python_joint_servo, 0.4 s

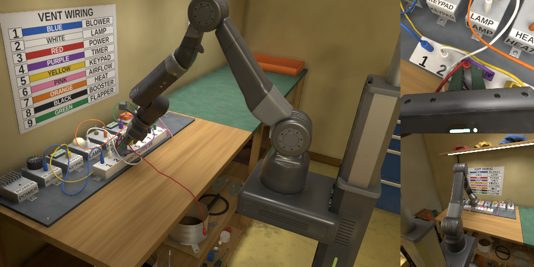R joints -7 49 87 50 16 -67, 648 80 72, 51 28 -81, 48 -88 0, 12. Torso joints 503. Base. Camera -54 988 695, 35 -83 -43, -90 -42 7
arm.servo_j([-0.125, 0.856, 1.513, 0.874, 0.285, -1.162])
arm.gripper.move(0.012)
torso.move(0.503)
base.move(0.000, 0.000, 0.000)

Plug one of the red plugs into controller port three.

arm.servo_j([-0.125, 0.856, 1.513, 0.867, 0.283, -1.154])
arm.gripper.move(0.000)
